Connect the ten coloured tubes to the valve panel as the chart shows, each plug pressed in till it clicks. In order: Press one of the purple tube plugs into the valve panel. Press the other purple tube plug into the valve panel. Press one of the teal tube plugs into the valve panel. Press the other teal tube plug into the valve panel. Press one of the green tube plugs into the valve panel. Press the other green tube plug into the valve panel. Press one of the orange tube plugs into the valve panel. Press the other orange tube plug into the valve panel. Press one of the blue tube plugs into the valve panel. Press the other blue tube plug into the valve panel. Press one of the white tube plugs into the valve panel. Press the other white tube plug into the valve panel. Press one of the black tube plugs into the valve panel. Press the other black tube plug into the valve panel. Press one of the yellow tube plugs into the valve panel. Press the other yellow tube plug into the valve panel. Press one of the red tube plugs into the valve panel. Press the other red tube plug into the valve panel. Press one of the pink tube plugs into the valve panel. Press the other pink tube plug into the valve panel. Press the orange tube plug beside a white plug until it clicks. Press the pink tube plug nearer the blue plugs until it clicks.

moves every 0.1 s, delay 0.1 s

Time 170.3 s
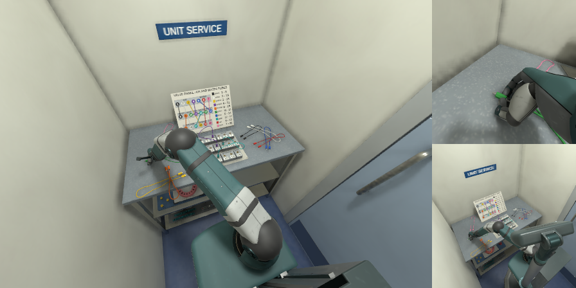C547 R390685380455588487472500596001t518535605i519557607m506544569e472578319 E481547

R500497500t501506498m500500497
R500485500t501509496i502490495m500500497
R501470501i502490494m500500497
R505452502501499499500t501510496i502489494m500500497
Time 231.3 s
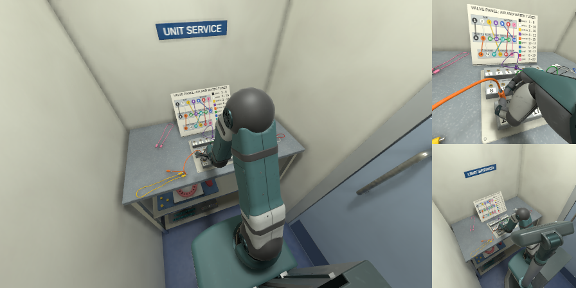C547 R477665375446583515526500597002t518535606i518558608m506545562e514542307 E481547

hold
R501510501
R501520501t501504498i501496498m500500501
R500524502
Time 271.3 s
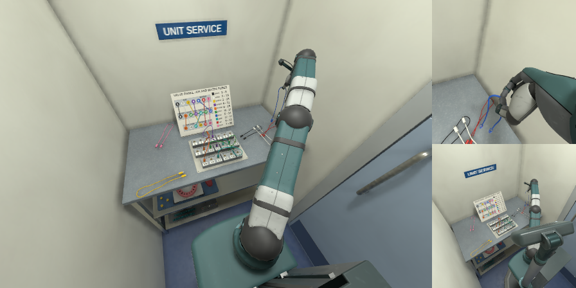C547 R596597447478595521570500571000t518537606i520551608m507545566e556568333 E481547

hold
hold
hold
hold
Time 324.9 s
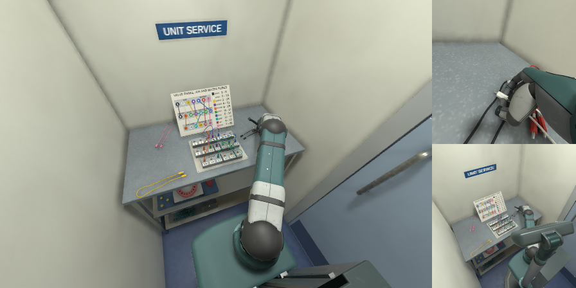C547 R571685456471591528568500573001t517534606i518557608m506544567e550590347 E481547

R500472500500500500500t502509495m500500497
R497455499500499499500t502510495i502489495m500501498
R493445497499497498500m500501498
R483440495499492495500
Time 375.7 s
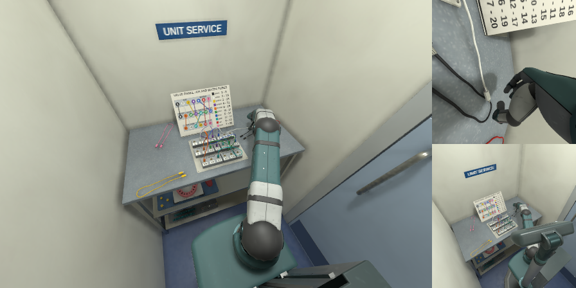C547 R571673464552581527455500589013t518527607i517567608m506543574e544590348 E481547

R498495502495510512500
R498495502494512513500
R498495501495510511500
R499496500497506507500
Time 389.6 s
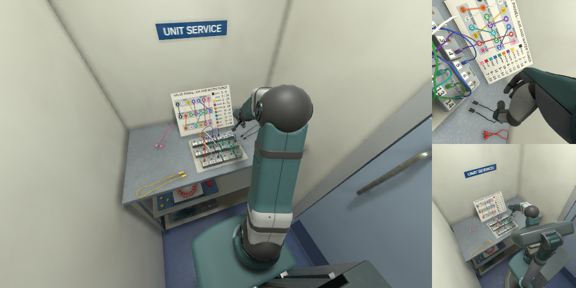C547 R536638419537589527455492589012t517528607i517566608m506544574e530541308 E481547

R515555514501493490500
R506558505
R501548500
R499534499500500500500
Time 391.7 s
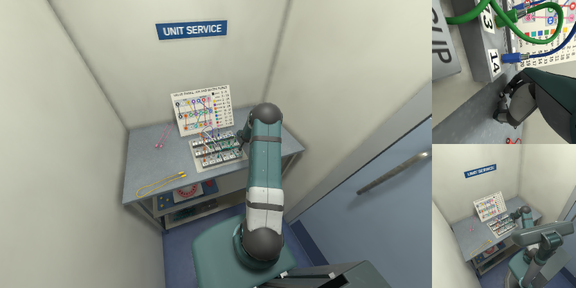C547 R550684431550581531447500585012t517528607i517566608m506544574e536569339 E481547

hold
Rt500505499i500495500
hold
Ri501495500
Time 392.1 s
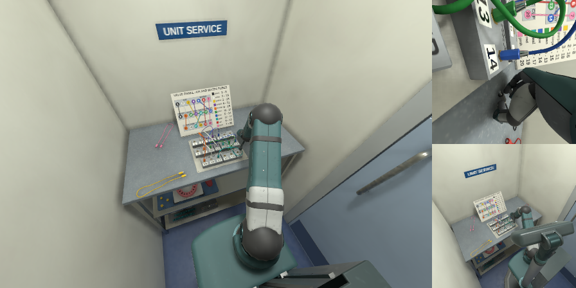C547 R550684432550581531447500585011t517529607i517565608m506544574e536570339 E481547

R501500500i501495500
Rt500501500i500495500
Rt500501500i500495500
Rt500502500i500495500
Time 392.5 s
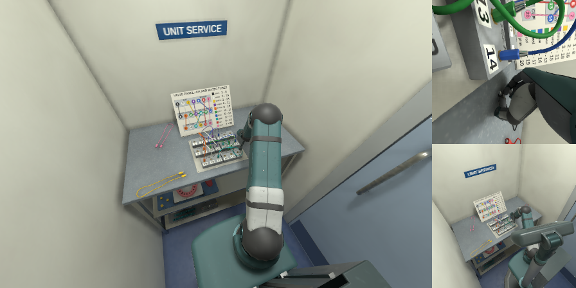C547 R550684432550581531447500585003t517533606i518559608m506544574e536569339 E481547

Rt500499500i500499499
Rt501501499i501497498m500500499
Rt501503498i501495497m500500497
Rt501506498i501494497
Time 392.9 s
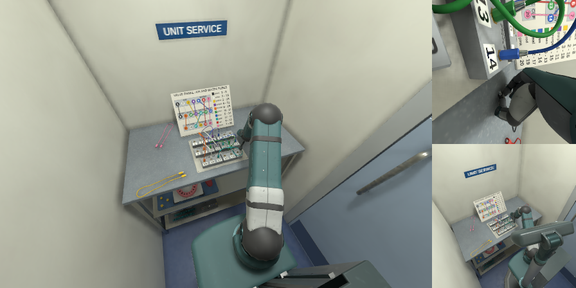C547 R550684432550581531447500585003t517533606i518558608m506544574e536569339 E481547

Rm500500497
Rt500506498i501493497m500500497
Rm500500497
Rm500500497
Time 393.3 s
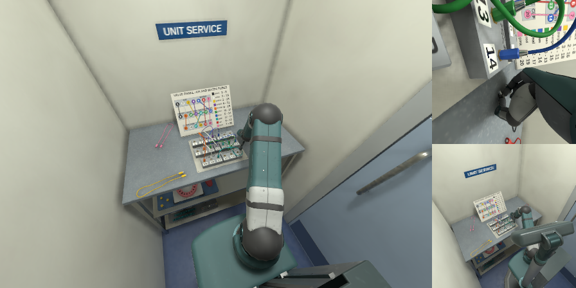C547 R550684432550581531447500585002t518534606i518557608m506544570e536569339 E481547

Rt500505498i501495498
Rt500502499i500498499m500500501
Rt500499500i500501500
Rt500496501i499503499
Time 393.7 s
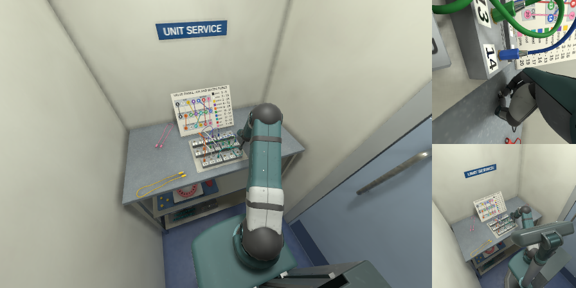C547 R550684432550581531447500585002t517534606i518557609m506544568e536569339 E481547

Rt500495501i499504500
Rt500496500
Rt500500499i499504500m500500502
Ri500502500
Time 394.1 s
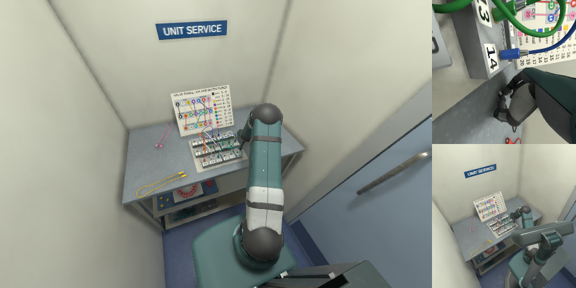C547 R550684432550581531447500585008t517530607i518560608m506544569e536570339 E481547

Rt500502500m500500502
R501500501m500500502
R503501502m500500502
R504502503m500500502
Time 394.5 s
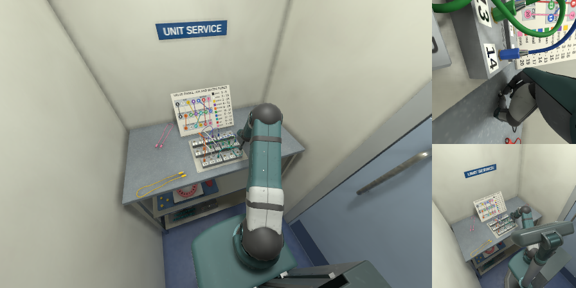C547 R550684432550581531447500585007t517531606i518562608m506544571e536570339 E481547

R503501502500501500500m500500502
hold
hold
Rt500505500i500495500
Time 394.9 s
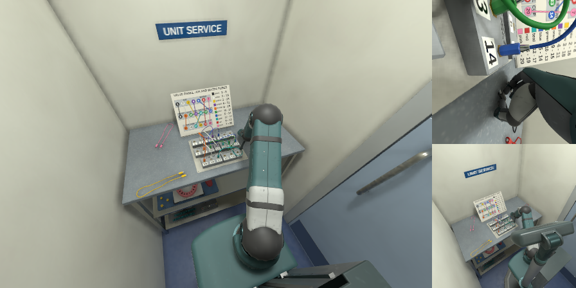C547 R551684433550581531448500585007t517531606i518562608m506544574e537570339 E481547

hold
Ri500494500
R500501500t500498500i500499499
Rt501500499i501497498m500500499
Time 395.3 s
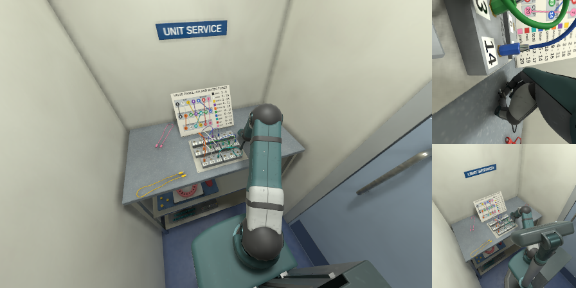C547 R551684433550581531448500585002t517535607i518559609m506544574e537570339 E481547

Rt501503497i501495496m500500497
Rt501506497i501494497
Rm500500497
Ri501495498m500500497
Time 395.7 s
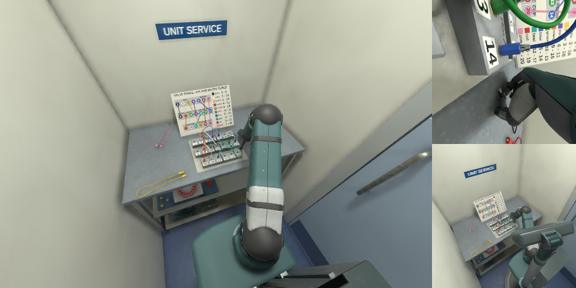C547 R551684433550581531448500585001t518534605i518558607m506544572e537570339 E481547

Rt500502499i501497499m500500497
Rm500500497
R500500500499501501500m500500497
R499500497496506507500i500497499
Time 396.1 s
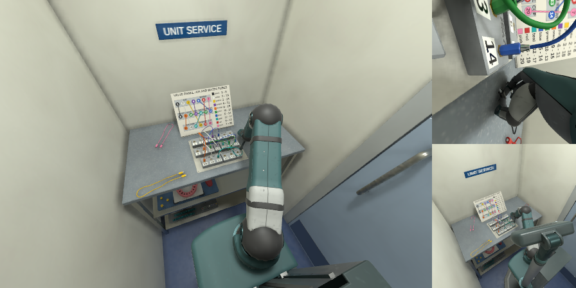C547 R551684433550581531448500585001t518534606i519558608m506544568e537570339 E481547

R498500495493513515500m500501498
R498500493492520521500i500496499
R498501493492526524500t500502500i501497499
R499501494494529525500
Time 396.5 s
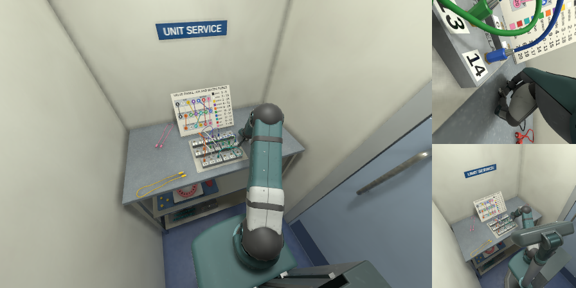C547 R550685431538591516463499593002t518535605i518558608m506544566e537569339 E481547

R500501495496530525500
R500500495499531524500t500503499
R500500495502532523500
R500501495505532523500
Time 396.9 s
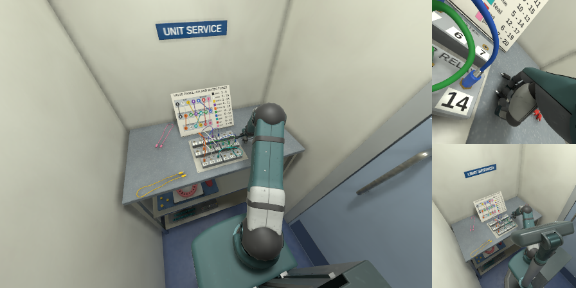C547 R549685428506600501506499600002t518534606i519557608m506545565e539569338 E481547

R500501494507531523500
R499501494510530523500i500496498
R499501494513528522500t501504498m500500499
R500501495513522518500i500495498m500500498
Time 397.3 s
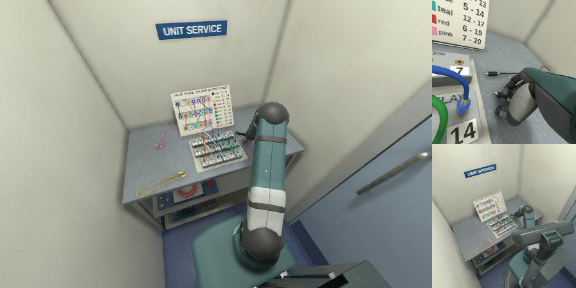C547 R547685426476596514549499587002t517535606i519557608m506545565e540567337 E481547

R500501496510516514500t502505498
R500501498506509508500t502506497i501494497
R500501499
Rt501505498i501495497
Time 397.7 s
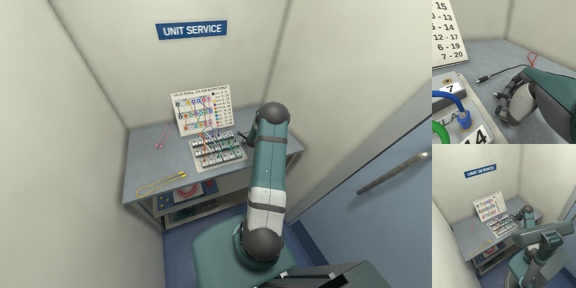C547 R546685425463586535569500572001t517535606i518557608m506545564e540567337 E481547

Rt501504499i501496498m500501499
Rt501505498i501495498
R500490500t502508496i502492496
R500476500t502510495i502490495
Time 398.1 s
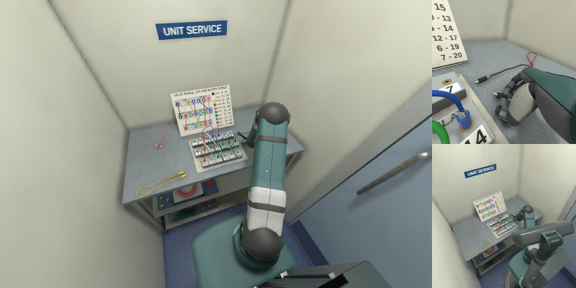C547 R547685425463586536569500572002t517535606i519557608m506545563e540568337 E481547

R500457500t502508496i501492496
R500443500t501505499i500495498
R500435500t501504499
R499433500t501505498
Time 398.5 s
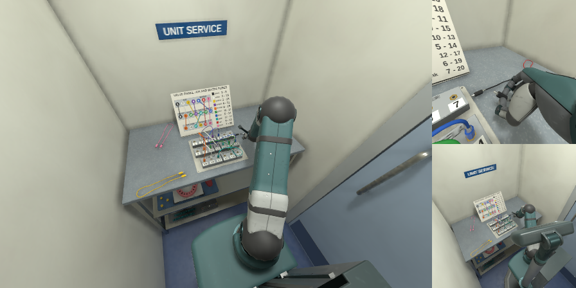C547 R547669425463586536569500572001t518535606i519557608m506546563e539558329 E481547

R498433500500499500500t501506497i501494497
R496434500500498498500i501495497
R483443496500489492500t501507497i501494496
R464458491500478483500t501508497i501492496
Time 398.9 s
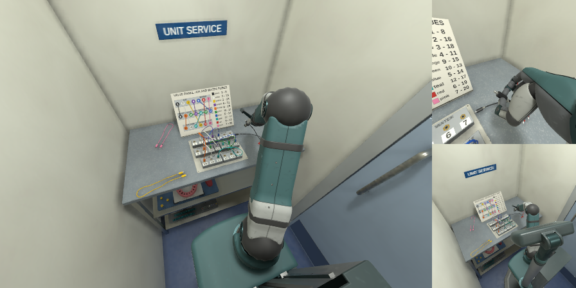C547 R546642425463586536569499573002t518535606i519557608m506546563e536545314 E481547

R450477487500469476500t501509496i501491495
R443490485501465473500t502510495
R441498484502464472500i502490494
R440500484504464472500t501510495
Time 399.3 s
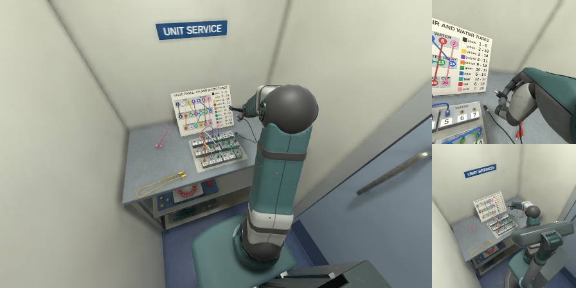C547 R529630419480595525533482593001t518535606i518557608m506546563e531539304 E481547

R440501483505464472500
R440502482506464472500
R440502482508465473500
R440502481509465473500
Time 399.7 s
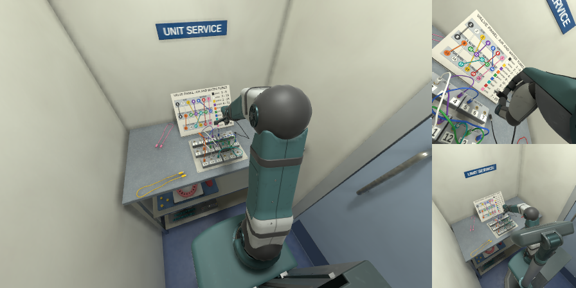C547 R507630412507596528474474593001t518536606i518557608m506546563e525537299 E481547

R441502480510465473500
R441502479512465473500
R443509480513466474500
R446517481514468475500
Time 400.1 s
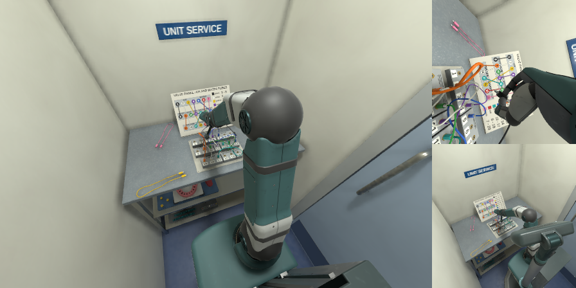C547 R485630405524583550425483563001t518536606i518557608m506546563e520537296 E481547

R458531485511476481500
R475543491506486490500
R488551495502494496500
R495553498t501509496i502491495
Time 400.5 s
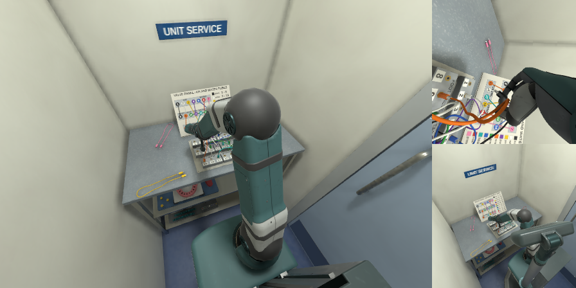C547 R469640400524567570406499533001t518536606i518557608m506546563e513540301 E481547

R498546498t500505498i501494497
R499537499t500504499i501495498
R499522499
R499509499t500505498
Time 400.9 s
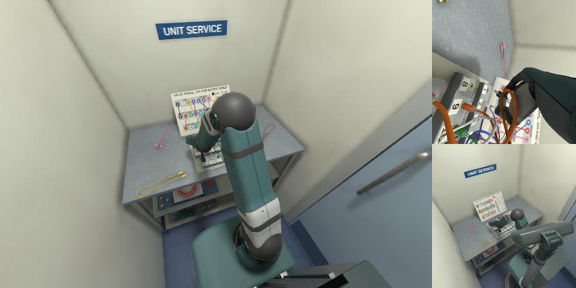C547 R468659400523567571405500531001t518535606i518557608m506546563e506548313 E481547

R500501499i501494497
hold
hold
hold
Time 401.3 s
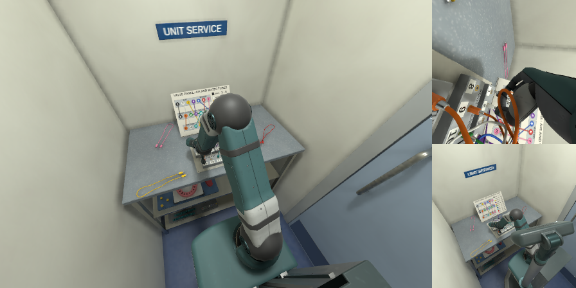C547 R468662400523567571405500531002t518535606i518557608m506546563e505549314 E481547

hold
hold
hold
R501510501507499501500
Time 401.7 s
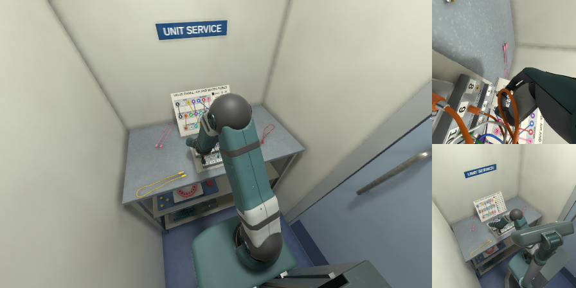C547 R468662400523567571405500531002t518535606i518557608m506546563e505549314 E481547

R501521501513497501500t500504498i501495497
R501525501514497501500
R501521501512498501500t500505498
R502516500508499500500t500504498i501495498
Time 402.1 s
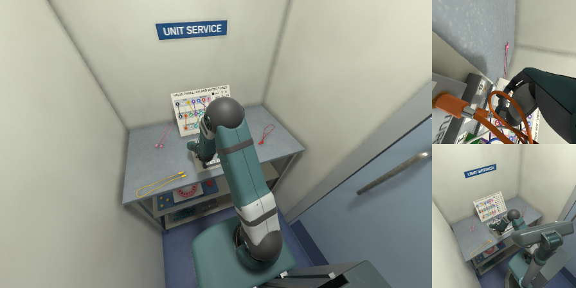C547 R468668400520557580404495528002t518535606i518557608m506546563e502555321 E481547

R501511499i501496498m500499501
hold
R500502499499500500500t501504499m500499502
R499500498495502502500t501503499
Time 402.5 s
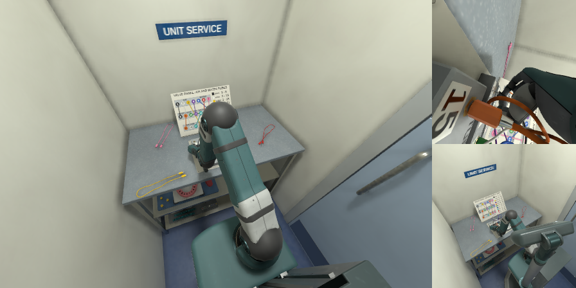C547 R468672401519551584404493527001t517535606i519557608m506545563e500560325 E481547

R499499496491503504500
R499499495488504505500
R499499496488505505500t501504499
R499499497488505504500m500500501
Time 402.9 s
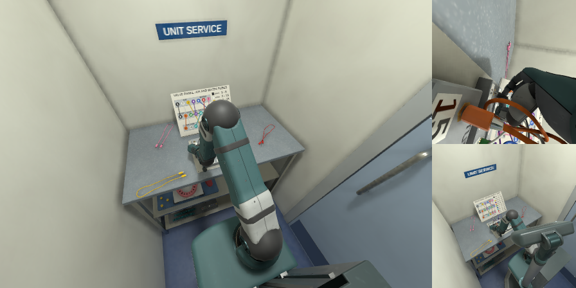C547 R468672399520561577405492531001t517534606i519557608m506544565e501558323 E481547

R499499497488505504500
R499499496488506504500
R499499496489505504500
R499500497493504502500
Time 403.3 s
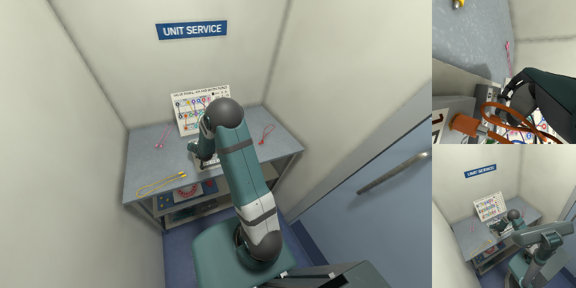C547 R468672397521574563409492540001t517534607i519557608m506544565e502554320 E481547

hold
hold
R499500500501498498500t501505498i501495498m500500501
R498500500501496495500t501508496i501492496
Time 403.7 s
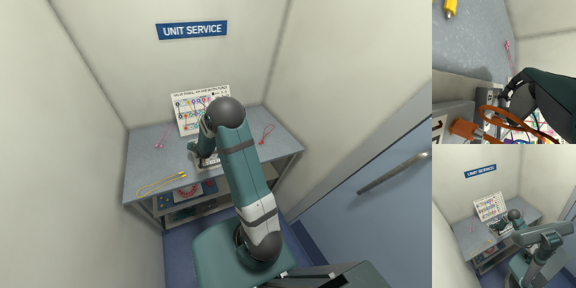C547 R468673396521579558410493543001t517534607i519557608m506544565e503553319 E481547

R499501500t502511494i502489494m500500499
R500503500
R500505500t501513493i502488493m500500498
R501507499t502515492i502486492m500501498
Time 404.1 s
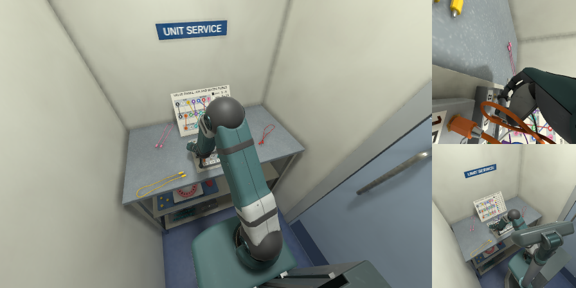C547 R467673397523577559408496540001t518535607i520557608m506544565e502554319 E481547

R501508498t502517491i501485490
R502509498t504518489i500483488
R501509499t505520488i504480486
R501510499t505522486i505478484
